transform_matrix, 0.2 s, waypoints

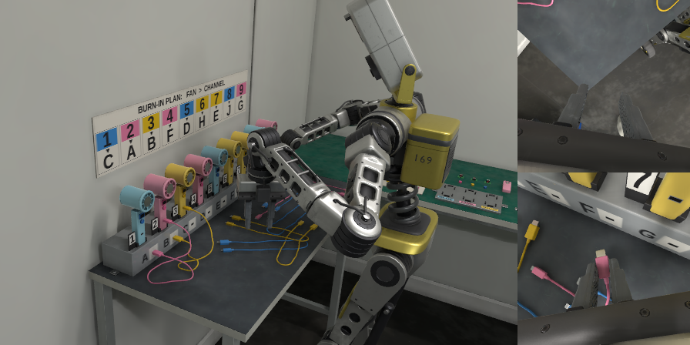R 506 -83 63, 39 32 -86, 63 -78 0, 16. L 232 435 232, 0 0 -100, -80 -61 0, 42. Base. Camera -254 1376 808, 43 -82 -39, -87 -49 6
right matrix: 0.669 0.630 0.394 0.506 0.544 -0.777 0.317 -0.083 0.506 0.002 -0.863 0.063; gripper: 0.016
left matrix: 0.605 -0.796 0.002 0.232 -0.796 -0.605 -0.003 0.435 0.004 0.000 -1.000 0.232; gripper: 0.042
base: 0.000 0.000 0.000

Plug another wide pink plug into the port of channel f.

right matrix: 0.853 0.098 0.513 0.507 0.082 -0.995 0.053 -0.064 0.515 -0.003 -0.857 0.058; gripper: 0.000
